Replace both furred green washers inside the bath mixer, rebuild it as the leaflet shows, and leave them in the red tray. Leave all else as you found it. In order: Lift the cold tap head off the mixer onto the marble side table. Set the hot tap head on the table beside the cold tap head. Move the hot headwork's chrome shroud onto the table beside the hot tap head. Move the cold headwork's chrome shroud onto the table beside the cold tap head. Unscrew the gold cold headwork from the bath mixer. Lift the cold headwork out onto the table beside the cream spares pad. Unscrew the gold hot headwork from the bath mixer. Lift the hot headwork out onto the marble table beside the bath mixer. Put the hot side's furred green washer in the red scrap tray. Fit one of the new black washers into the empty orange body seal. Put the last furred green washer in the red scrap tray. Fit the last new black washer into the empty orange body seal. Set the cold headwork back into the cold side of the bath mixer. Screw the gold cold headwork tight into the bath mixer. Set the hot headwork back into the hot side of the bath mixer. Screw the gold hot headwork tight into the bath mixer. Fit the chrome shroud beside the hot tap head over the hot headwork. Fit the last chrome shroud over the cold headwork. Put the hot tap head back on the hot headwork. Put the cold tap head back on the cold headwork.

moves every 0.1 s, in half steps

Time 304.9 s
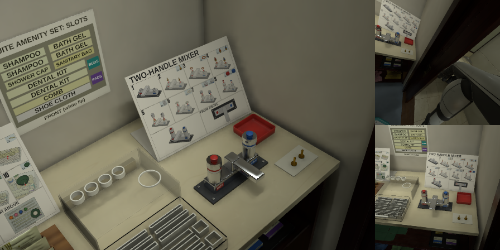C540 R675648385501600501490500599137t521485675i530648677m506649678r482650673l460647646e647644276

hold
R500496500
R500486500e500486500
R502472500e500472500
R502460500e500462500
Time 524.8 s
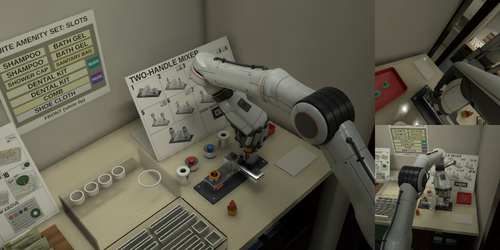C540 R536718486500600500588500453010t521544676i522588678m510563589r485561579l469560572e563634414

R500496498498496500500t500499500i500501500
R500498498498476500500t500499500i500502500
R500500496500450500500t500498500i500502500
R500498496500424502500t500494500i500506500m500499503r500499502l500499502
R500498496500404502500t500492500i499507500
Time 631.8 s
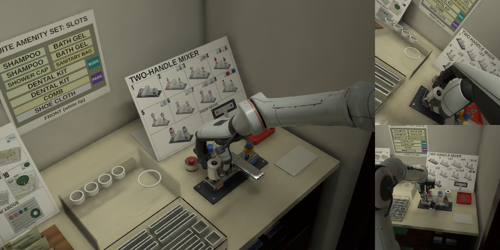C540 R507715460500600500433500575035t521537676i534593678m509594678r485561580l469560572e593604369

R502508500
R502510498
R502510498
R502508500
R502508500
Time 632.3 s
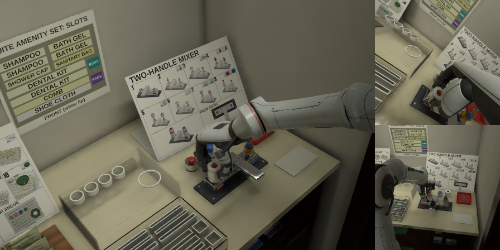C540 R507718460500600500433500575035t521537676i534593678m509594678r485561580l469560572e592604370

R502508500
R502508500
R502498500t502517496m499491497
hold
hold
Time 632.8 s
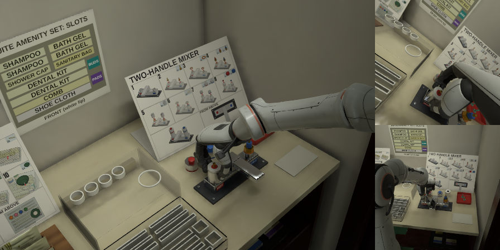C540 R507719460500600500433500575035t522537676i534592678m508594678r485561580l469560572e592604371

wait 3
Rt501512498i499494499m500494498
Rt500503500i500498500m500498500
Rt500499500i500501500m500501500
Ri500502500m500501500
R502500498t500499500i500502500m500502500
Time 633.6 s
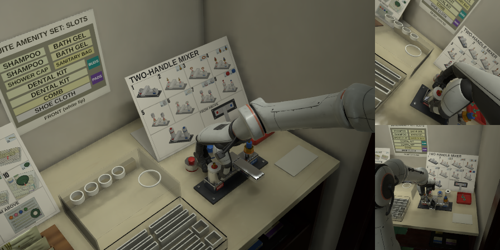C540 R507719460500600500433500575039t521535677i534594678m508595678r485561580l469560572e592604371

Rt500498500i500502500m500502500
Rt500494500i500507500m500507500r500499502l500499502
Ri500508500m500507500r501496505l501498505
Rt500497500r500497509l502496506
Rr500500506l501498507
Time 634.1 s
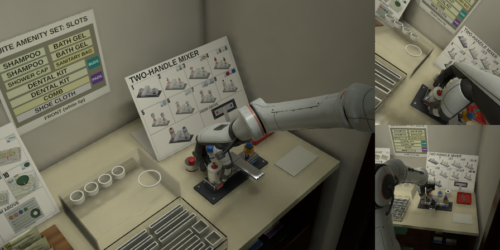C540 R507719460500600500433500575052t521530677i534603678m508603678r486557586l469557577e592604371

Rr500500504
Rr500500503l500500505
Rm501500500r500500503l500500503
Rr500500503l501500502
Rr500500503
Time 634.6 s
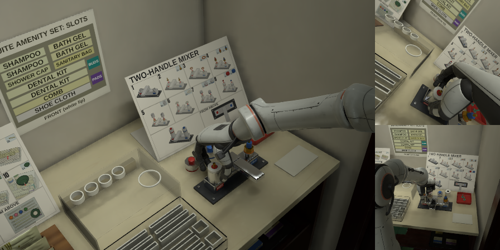C540 R507719460500600500433500575053t521529677i534603678m509604678r486558592l470556584e592604371

R502492500r500499502
R502472500
R502446502
R503424510
R506420526t500499500i500501500m500501500
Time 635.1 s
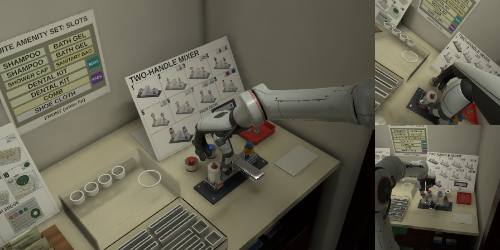C540 R507707461500600500434500575053t521529677i534603678m509604678r486557594l470556584e595604368

R514448557
R521482587
R526502598
R526500598
R526498598
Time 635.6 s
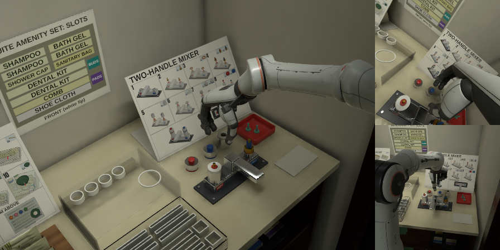C540 R513702485501600499433501574055t521529677i534604678m509604678r486557594l470556584e590606378

R526500598
R526504598
R525512594
R520536577
R514558557
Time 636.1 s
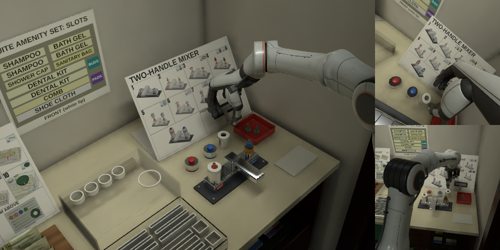C540 R518708509501600499433502574055t521529677i534604678m509604678r486557594l470556584e585613397

R508562531
R505548508
R502526498
hold
hold
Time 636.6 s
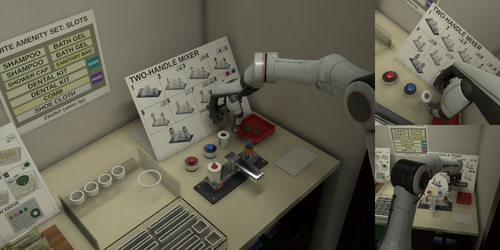C540 R519717512501600500433500575055t521529677i534604678m509604678r486557594l470556584e584617402

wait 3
R500498496
hold
hold
R500500496
R493514488
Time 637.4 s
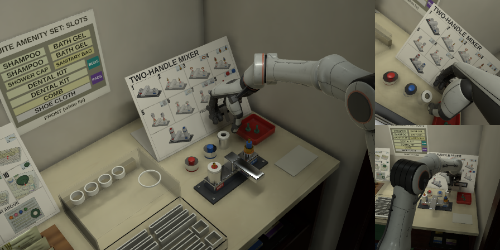C540 R519717512501600500433500575055t521529677i534604678m509604678r486557594l470556584e584616402

R489530481
R489542483
R495544490
R500542496
R502538496
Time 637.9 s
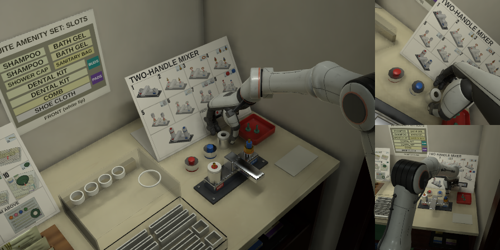C540 R517728509501600500433501575055t521529677i534604678m509604678r486557594l470556584e582618404

R502520498
hold
hold
hold
Rt500503500i500496500m500496500
Rt500506500i500494500m500494500
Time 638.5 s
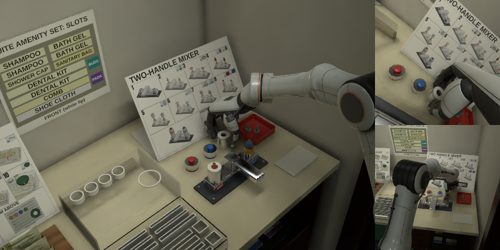C540 R517731509501600500433500575053t521529677i534603678m509603678r486557594l470556584e581618404

Ri500494500m500494500
Rt500505500i500494500m500494500
Rt500504500i500494500m500494500
Rt500504500i500494500m500494500
Rt500501499i499498499m500498499
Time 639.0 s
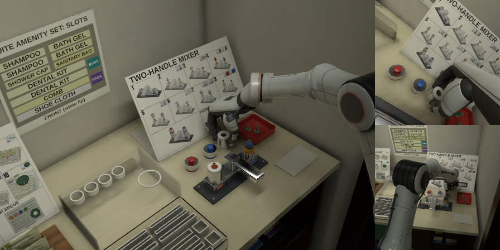C540 R517730509501600500433500575038t521535677i534593679m509594679r486557594l470556584e581618404

Rt500508498i499496499m499497498r500500498l500500499
Rt501515496i499494498m499494497r500500496l500500496
Rt501519496i499492498m500492497r500500496l501500496
Rr500500496l501501496
Ri499491497r500500496l501501497
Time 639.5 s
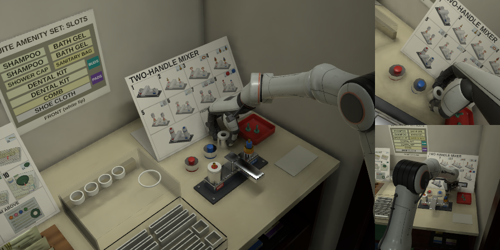C540 R517731509501600500433500575035t521537676i534593678m509594678r486557589l470556580e581618404

Ri499491498m499491497r500501496l501501497
Rr500501496l500501497
Rr500501496l500501497
R500494500
R500472500m500492497r499501497l500501497
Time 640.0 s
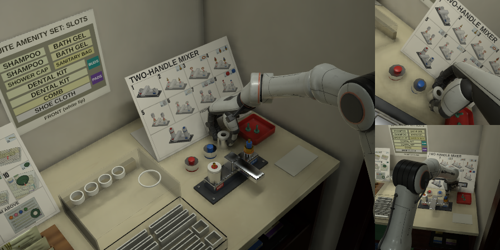C540 R517730509501600500433501575035t521537676i534593678m508594678r486558583l470558575e581618404

R500444498
R502416498r499502498l500501498
R502400498
R509396489
R520404476r500502499
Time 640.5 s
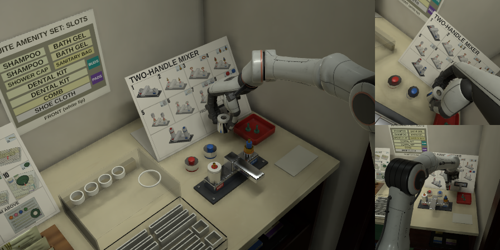C540 R517709508500600500434500575035t521537676i534593678m509594678r486560580l469559572e585613397

R539432453
R555460432
R562484421
R562498421
R549520438
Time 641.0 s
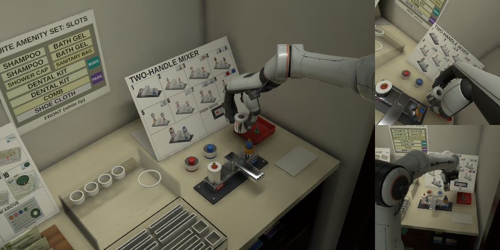C540 R531699491500600501434499575035t521537676i534593678m509594678r486561580l469559572e595605377

R533540459
R515550481
R506546494
R502528498
R502508498
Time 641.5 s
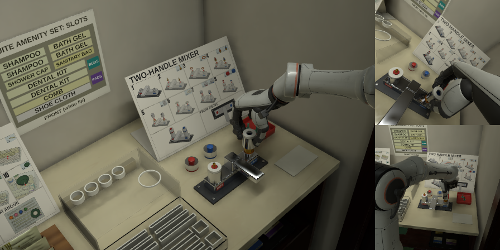C540 R535710485500600500433500575035t521537676i534593678m509594678r486561580l469559572e596605376

hold
hold
hold
R500502498
R500506498
R500510498
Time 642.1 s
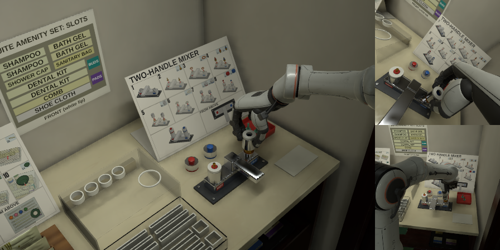C540 R535711485501600500433500575035t521537676i534593678m509594678r486561580l469559572e596605376

R502510500
R502508498
R502508498
R500508498
R500510500
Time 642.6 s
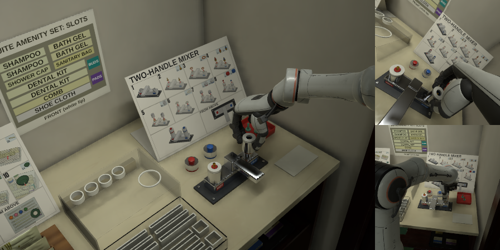C540 R535714485501600500433500575035t521537676i534593678m509594678r486561580l469559572e595605377

R502508500
R502508500
R500508498
R500510498
R502508498
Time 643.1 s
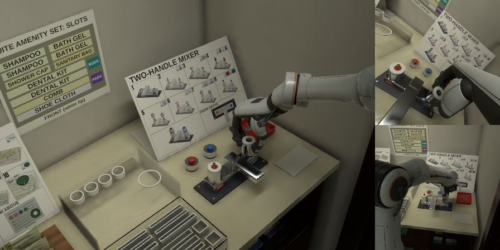C540 R535717485501600500433500575035t521537676i534593678m509594678r486561580l469559572e595606378

R502508500
R502510498
R502496498
hold
hold
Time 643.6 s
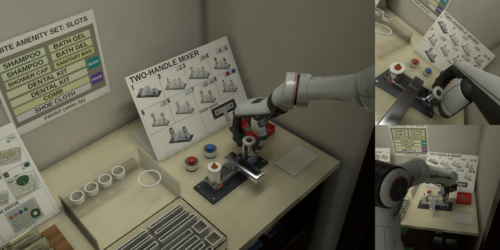C540 R535717485501600500433501575035t521537676i534593678m509594677r486561580l469559572e595606378

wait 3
R500498500
R500500502i498491497m500493498
R500500502
R498500500
R498500498
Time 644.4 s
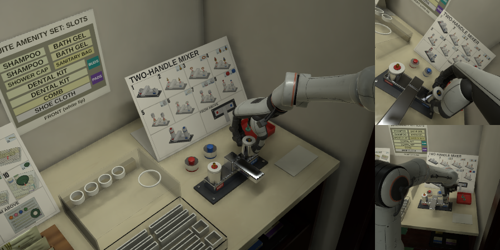C540 R535717485501600500433500575035t521537676i534592678m509594678r486561580l469559572e594606379

R498500496
R500500494
R500500494
R502500494
R504500496
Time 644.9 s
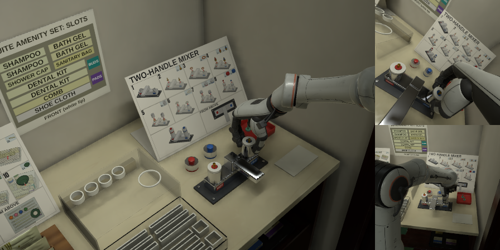C540 R535717485501600500433500575035t520537676i534592678m509594678r486561580l469559572e595606378

R506500498
R506500498
R504500500
R504500502
R504500502
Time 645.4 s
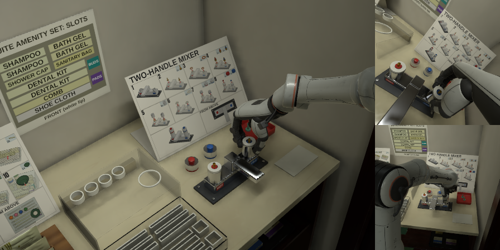C540 R535718485501600500433500575035t520538676i534593678m509594678r486561580l469559572e595606379

R502500504
R500500504
R498500502
R498500500
R500500496
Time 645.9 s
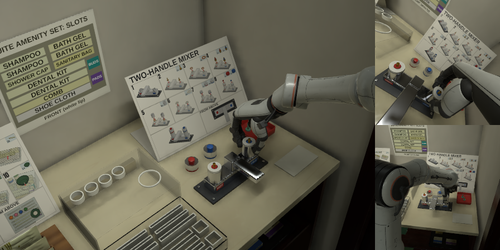C540 R535718486501600500433500575035t521537676i534593678m509594678r486561580l469559572e594606379

hold
hold
hold
R500500498
R500504498
R502506498
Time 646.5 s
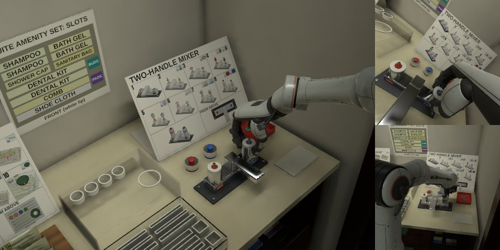C540 R535719485501600500433500575035t521537676i534593678m509594678r486561580l469559572e594606379

R502506500
R502504500
R502498500
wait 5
Rt502514497i499492498m500494498
Rt501505499i499497499m500498499
Rt500499500i500501500m500501500
Rt500499500i500501500m500501500
Rt500499500i500502500m500502500
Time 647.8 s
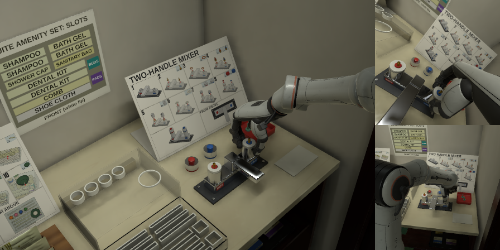C540 R535719485501600500433500575040t521535677i534595678m509596678r486561580l469559572e594606380

Rt500498500i500502500m500502500
Rt500495500i500506500m500505500r500499501l500499501
Rt500494500i500507500m500506500r500496504l500498505
Rt500496500r500497509l500498504
Rr500499508l501498508
Rr500500504l501500505
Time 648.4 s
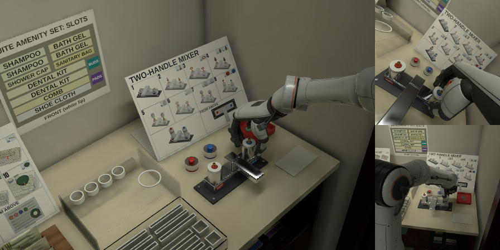C540 R535719485501600500433500575052t521530677i534603678m509603678r486558589l469556580e594606380

Rr500500503l500500504
Rr500500503l500500502
Rr500500503l501500502
Rr500500503l501500502
R500496498l501499501
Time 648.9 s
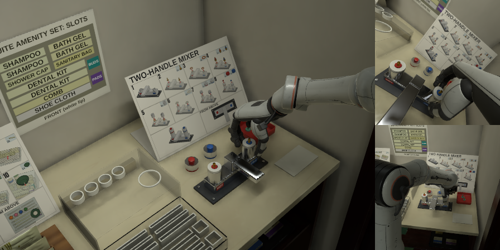C540 R535719485501600500433500575052t521529677i534603678m509603678r486557593l470556584e594606380

R500474498l500499501
R500448498
R490426499
R474418500t500498500i500503500m500503500
R440444503
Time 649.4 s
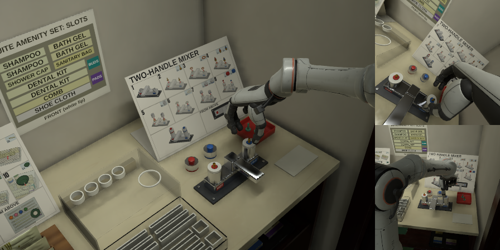C540 R531703485500600501434500575055t521528677i534604678m509604678r486557594l469556584e596605375

R410476503
R394500504
R392502504
R394506502
R398516502
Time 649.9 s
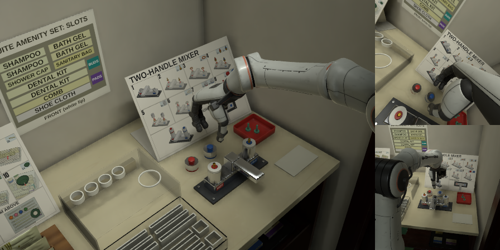C540 R503703486502600499434502575057t521528677i534606678m509606678r486557594l469556584e586608384

R416544502
R438570501
R468572498
R490558497
R500534498
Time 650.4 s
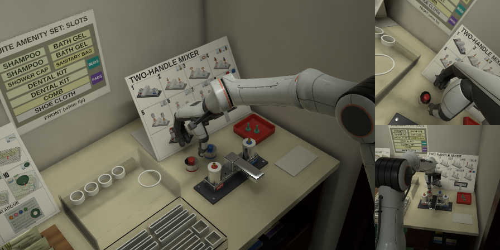C540 R491719487501600499433501575057t521528677i534606678m509606678r486557594l469556584e576614392

hold
hold
hold
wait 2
R504500500
hold
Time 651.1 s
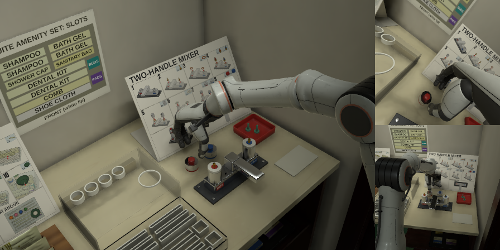C540 R491720487500600500433500575057t521528677i534606678m509606678r486557594l469556584e576614392

hold
hold
R493514490
R487532481
R491544483
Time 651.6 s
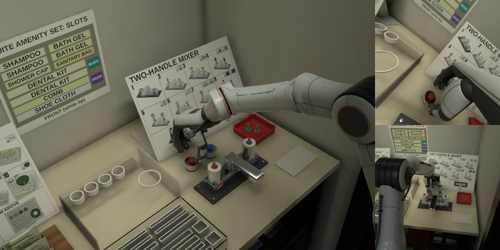C540 R489725484501600500433500575057t521528677i534606678m509606678r486557594l469556584e575614392

R497542492
R502542496
R502536498
R502520498
hold
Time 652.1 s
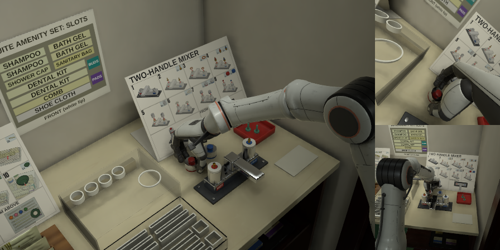C540 R489734484500600500433500575057t521528677i534606678m509606678r486557594l469556584e572616395

R502498500
hold
Rt500504500i500497500m500497500
Rt500506500i500495500m500495500
Ri500495500m500495500
Rt500504500i500495500m500495500
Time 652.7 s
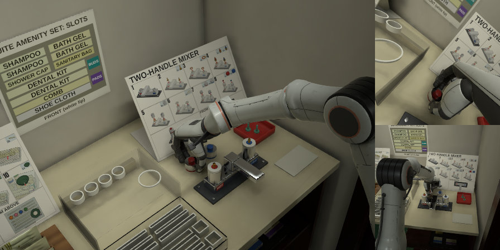C540 R489734484500600500433500575048t521533677i534601678m509601678r486557594l469556584e572617395

Rt500504500i500495500m500495500
Rt500504500i500495500m500495500
Rt500499500i500495500m500495500
Rt501503499i499499499m500498499
Rt501511498i499497499m500497498r500500497l501500497
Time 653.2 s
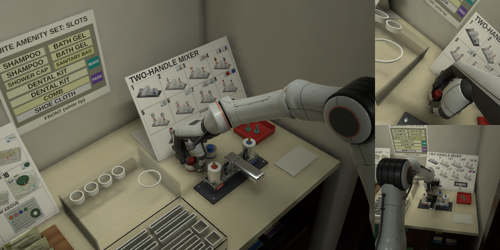C540 R489734484500600500433500575041t521534677i534596678m509596678r486557594l469556584e572617395

Rt502519496i499495499m500495498r500500496l501501496
Rt501518496i499493499m500493498r500500496
Ri499491498m500491497r500500496l501501496
Ri499490498r500500496
Rr500501496l501501497
